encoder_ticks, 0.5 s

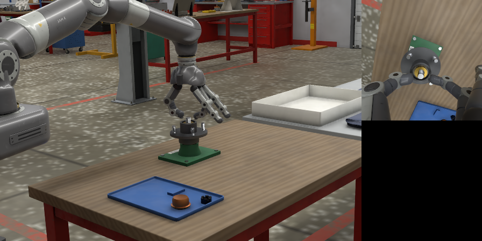R joints -5 70 -32 47 8 82 43, 802 -91 136, 0 0 -100, 7 -100 0, 35, tips 0 -31 158, 30 124 158, 0 28 160, -30 121 160. Torso joints 882. Base. Camera -849 -1024 599, 84 49 -24, 50 -87 -4
1988,2843,1686,2584,2142,2985,2540,35,0,-31,158,30,124,158,0,28,160,-30,121,160,882,0,0,2048

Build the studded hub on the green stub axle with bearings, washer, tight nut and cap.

2011,2691,1740,2854,2130,2833,2178,32,0,-29,157,30,125,157,0,27,160,-30,125,157,882,0,0,2048
